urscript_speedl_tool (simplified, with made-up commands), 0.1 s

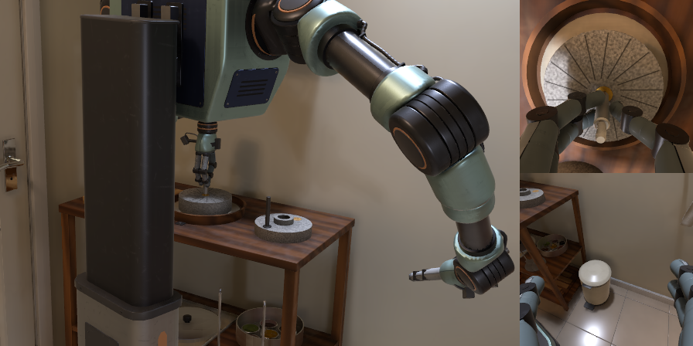R 399 502 1168, 11 47 88, 99 -7 -9, 126, tips 0 -75 146, 12 74 147, -12 74 147. L -136 531 1878, 0 100 0, 37 0 93, 6, tips 0 12 146, 12 -9 145, -12 -13 147. Base. Camera 1490, 1 26 97, 100 -5 0

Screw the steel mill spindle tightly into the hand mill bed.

right: speedl(in_tool([0.000, 0.000, 0.000, 0.00, 0.00, 0.00]), a=5)
right: rq_move(0)
right: set_thumb([0.000, 0.000, 0.000])
right: set_index([0.000, 0.000, 0.000])
right: set_middle([0.000, 0.000, 0.000])
left: speedl(in_tool([0.000, 0.000, 0.000, 0.00, 0.00, 0.00]), a=5)
left: rq_move(232)
left: set_thumb([0.000, 0.004, -0.011])
left: set_index([0.000, 0.000, 0.000])
left: set_middle([0.000, 0.000, 0.000])
set_base([0.000, 0.000, 0.00])
